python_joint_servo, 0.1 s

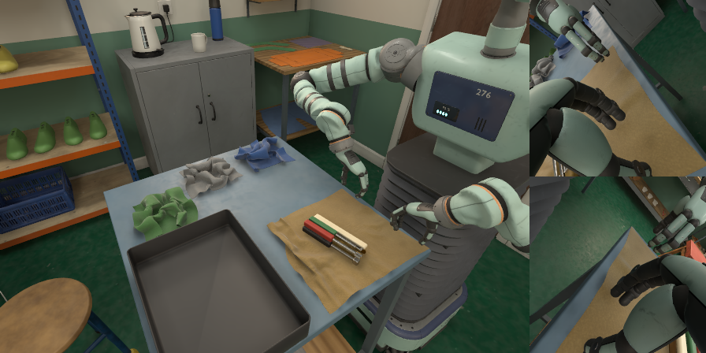R joints 51 61 -52 130 98 -69 -1, 353 -95 41, 0 1 -100, 0 100 1, 48, tips 13 9 105, 18 70 105, 4 70 105. L joints 32 44 -27 130 99 -95 7, 363 104 45, 1 -3 -100, -11 99 -3, 48, tips 13 -9 105, 18 -69 105, 3 -70 105. Torso joints 200. Base. Camera 904 330 576, -42 -68 -60, -85 53 -1
right.servo_j([0.882, 1.056, -0.905, 2.261, 1.718, -1.197, -0.015])
right.gripper.move(0.048)
right.move_thumb(0.013, 0.009, 0.105)
right.move_index(0.018, 0.070, 0.105)
right.move_middle(0.004, 0.070, 0.105)
left.servo_j([0.559, 0.775, -0.471, 2.261, 1.729, -1.656, 0.115])
left.gripper.move(0.048)
left.move_thumb(0.013, -0.009, 0.105)
left.move_index(0.018, -0.069, 0.105)
left.move_middle(0.003, -0.070, 0.105)
torso.move(0.200)
base.move(0.000, 0.000, 0.000)

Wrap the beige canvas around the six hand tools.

right.servo_j([0.871, 1.059, -0.905, 2.248, 1.726, -1.192, -0.049])
right.move_middle(0.004, 0.069, 0.105)
left.servo_j([0.511, 0.769, -0.476, 2.304, 1.691, -1.656, 0.137])
left.move_index(0.018, -0.070, 0.105)
